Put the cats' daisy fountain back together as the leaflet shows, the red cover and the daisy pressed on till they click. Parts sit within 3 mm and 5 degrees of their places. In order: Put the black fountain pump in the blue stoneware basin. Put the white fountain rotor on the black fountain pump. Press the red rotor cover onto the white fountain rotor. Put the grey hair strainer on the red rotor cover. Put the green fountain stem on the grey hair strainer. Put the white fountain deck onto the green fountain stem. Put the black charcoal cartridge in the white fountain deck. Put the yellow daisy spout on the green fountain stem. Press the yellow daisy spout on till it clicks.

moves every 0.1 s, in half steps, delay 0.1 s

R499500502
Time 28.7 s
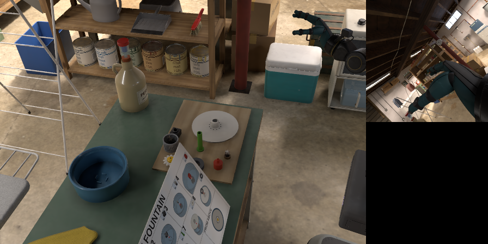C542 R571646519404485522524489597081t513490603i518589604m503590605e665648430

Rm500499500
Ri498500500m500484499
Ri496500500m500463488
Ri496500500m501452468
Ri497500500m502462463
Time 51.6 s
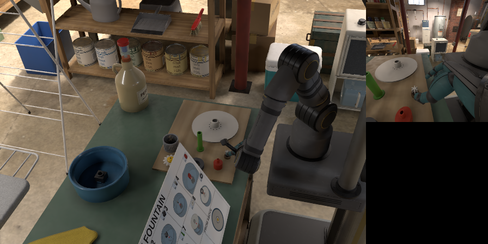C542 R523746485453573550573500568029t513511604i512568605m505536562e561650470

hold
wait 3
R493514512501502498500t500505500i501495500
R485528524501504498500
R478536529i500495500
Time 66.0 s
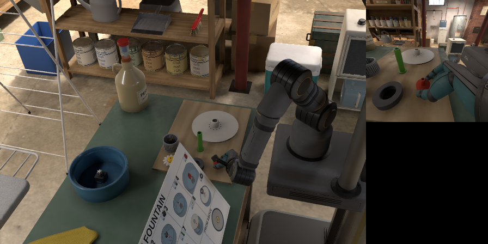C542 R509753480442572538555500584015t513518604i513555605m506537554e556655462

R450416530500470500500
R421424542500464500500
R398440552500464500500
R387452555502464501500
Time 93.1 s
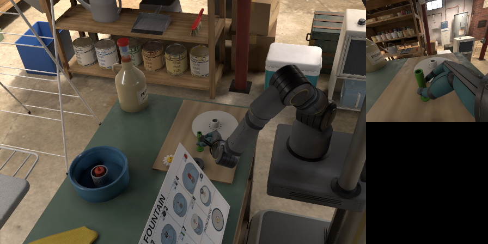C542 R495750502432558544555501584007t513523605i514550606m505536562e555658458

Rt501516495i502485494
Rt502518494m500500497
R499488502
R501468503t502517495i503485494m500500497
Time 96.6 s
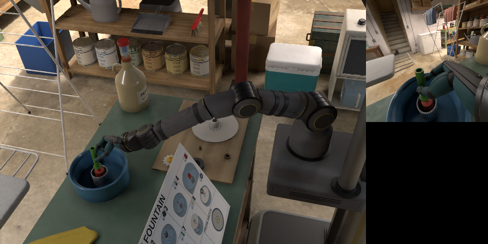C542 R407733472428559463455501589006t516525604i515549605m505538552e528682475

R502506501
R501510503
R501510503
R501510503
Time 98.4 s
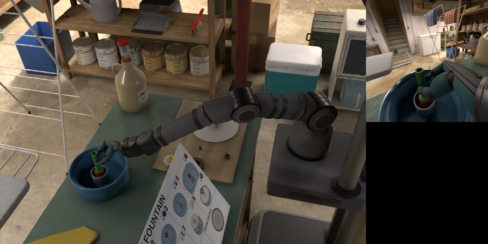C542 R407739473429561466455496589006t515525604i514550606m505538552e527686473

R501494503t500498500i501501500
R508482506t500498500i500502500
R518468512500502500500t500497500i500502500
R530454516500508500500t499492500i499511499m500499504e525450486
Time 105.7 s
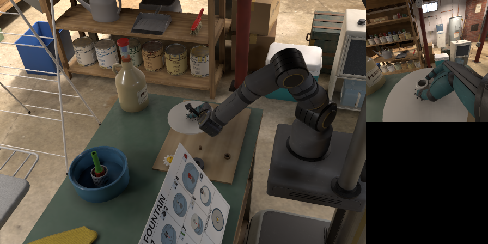C542 R486734524435560548559500581015t512519604i513555605m506537553e556652470

R388452459499460502500
R389454457499458502500e488508496
R388458454500458500500
R389462448500458500500
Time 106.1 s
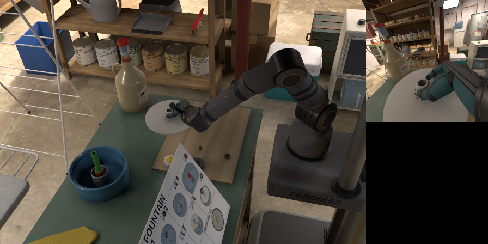C542 R464725515425559529536500593015t512519604i513555605m506537553e554654470

R390466446500458500500
R391470440499458502500
R393474437499458502500
R394480430499458502500
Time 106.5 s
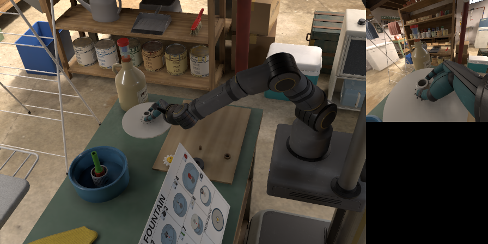C542 R447719506421559513516500599015t512519604i513555605m506537553e550656470

R396484427499458502500
R398488423499460502500
R400492420500460500500
R402496421500460500500
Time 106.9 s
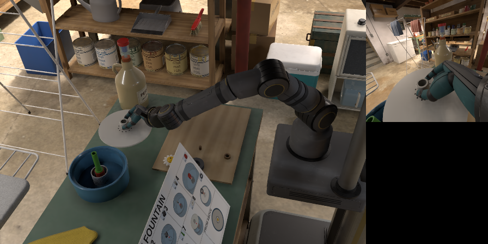C542 R429716493420559493491500600015t512519604i513555605m506537553e543661471

R403500422497458501500
R411504428497460501500
R424510439497464501500
R448522461499472502500
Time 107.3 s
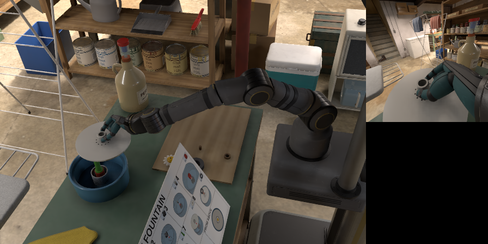C542 R412716478424560475468500595015t512519604i513555605m506537553e534671474

R474532481499480502500
R491528495
hold
hold
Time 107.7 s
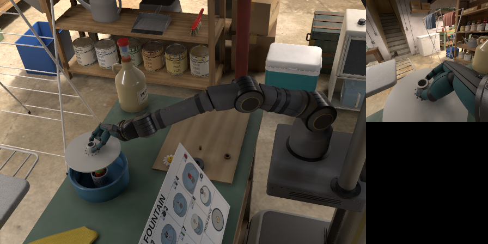C542 R406720473428559465456500590015t512519604i513555605m506537553e529679477

Rt503518496i502484495
hold
hold
hold
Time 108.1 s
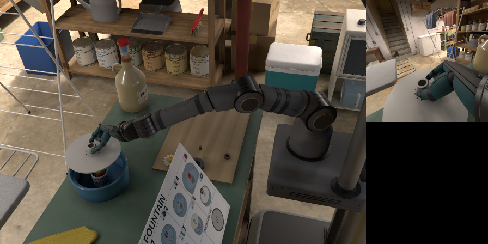C542 R406721473428559464456500590015t513519605i512555606m506537552e529679477

hold
hold
hold
hold
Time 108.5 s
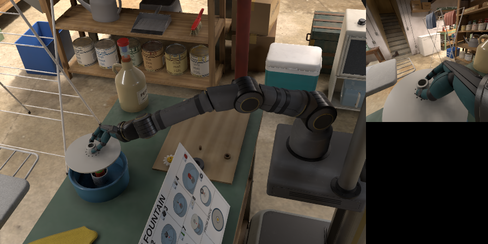C542 R406721473428559464456500590015t513519605i512555606m506537552e529679477

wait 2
R504498502
R504500500502500501500
R505502498
R504506500
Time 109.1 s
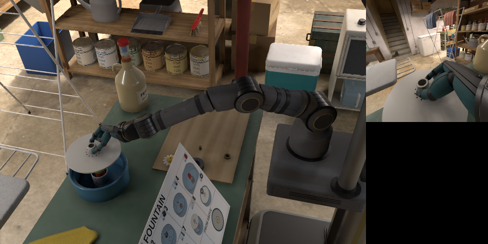C542 R406722473428559465456499590015t513519605i512555606m506537552e529678476

R502508501
R502510501
R502510501
R502508501
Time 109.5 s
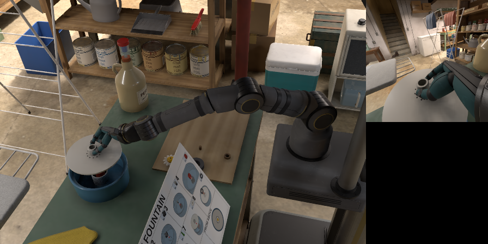C542 R406723472428559465456499590015t513519605i512555606m506537553e529679475

R501506503
R501504503
hold
hold
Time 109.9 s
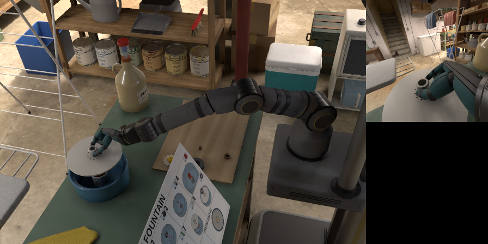C542 R406725472428559465456499590015t513519605i512555606m506537553e529679475

hold
R501518503502500501500e498510487
R501538503e496518482
R502556501e492528477
R500560500e492532480
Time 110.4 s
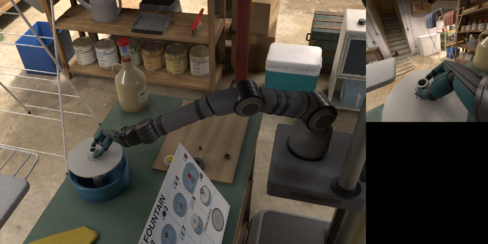C542 R406729472427559465456498590015t513519605i512555606m506537552e528682473

R501554503e491530482
R501542503e493524487
R501524503e495516493
Rt501517495i503483494e497508496
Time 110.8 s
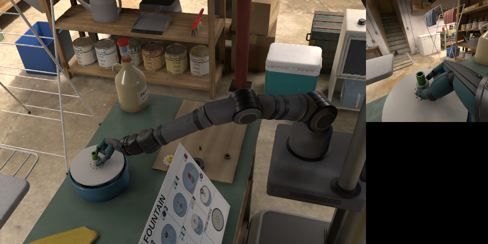C542 R406737473427559465456498590015t514519605i512555606m506537552e527686471

R501502503501500498500
hold
hold
hold
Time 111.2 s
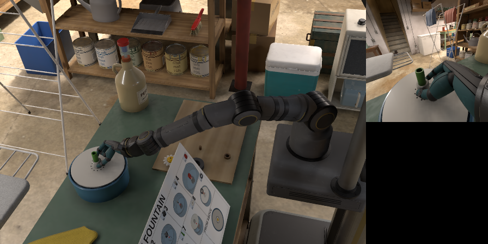C542 R406739473428560466456498590015t513519604i513555605m506537552e527687470

hold
hold
hold
R502498501
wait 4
R499500502
R498502504497500501500
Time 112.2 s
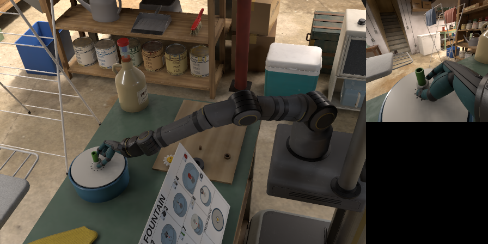C542 R406739472428560466456498590015t513519604i513555605m506537552e527687471

R498506504
R499506502
R500508500
R500508500
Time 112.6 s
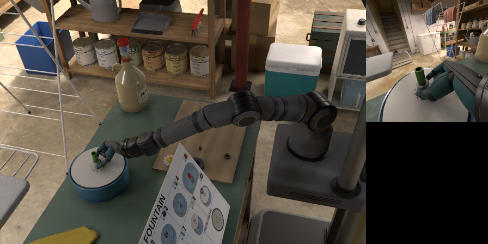C542 R406740473428560465456499590015t513519604i513555605m506537552e527688471

R502508501
R501508503
hold
hold
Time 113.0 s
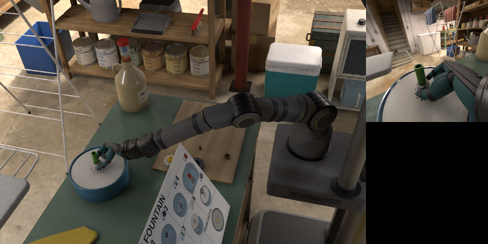C542 R406742472428560465455499590015t513519604i513555605m506537552e526689470

hold
Rt501513497i502487496
Rt500504499i500496499
R502496501t500499500i500501500
R504492502t500499500i500501500
R511480506t500498500i500502500
R521466511t500498500i500502500
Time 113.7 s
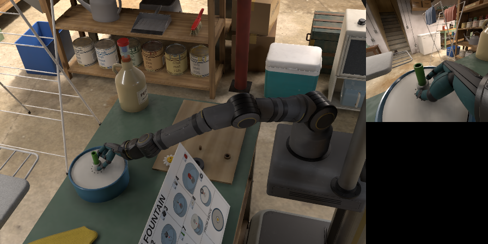C542 R406741472428559465456499590018t513517604i512557606m506537553e527688470

R536454517499506497500t500495500i500507500m500500502
R551450520499512497500t500490500i500512500m500499505
R576464527500518496500t500486500i500516500m500500506
R600482533501522494500t500484500i500517500m500500505e564430448
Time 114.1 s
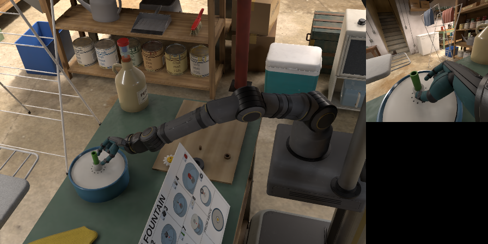C542 R411735475427560467458499591025t513513605i512563606m506537554e530680469

R619496540499526493500t500489500m500500505
R626502544499526493500t500495500
R630508542501526494500m500500503
R631512535501526494500
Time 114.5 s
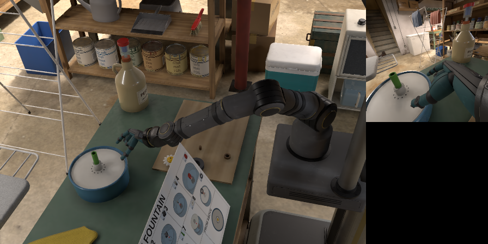C542 R432733482425562478472501596048t512498605i512580606m506537561e545666458

R632516525501526494500e572458470
R631518517499526493500e571458481
R630520506499526493500
R630522499501526494500
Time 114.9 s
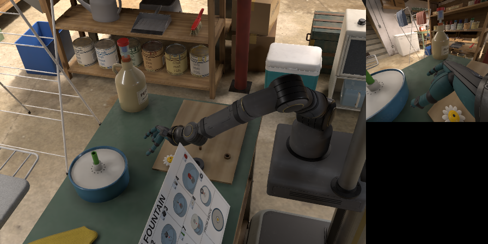C542 R454735486425565489486501599047t512499605i512580606m506537562e558659453

R630526490501526494500
R629528483502526492500
R628530477502526492500e552476509
R624532475502526492500e546482506
